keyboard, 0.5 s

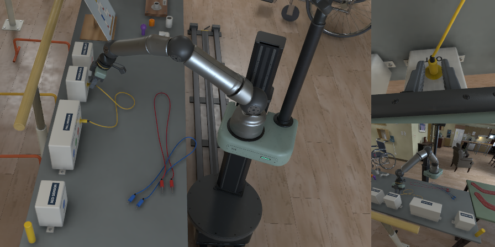R -283 1449 1592, -42 91 -1, 1 0 -100, 27. Base. Camera 1523, 7 72 69, 100 -10 0

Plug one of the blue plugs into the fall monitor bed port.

> d11 r15 s10 q4
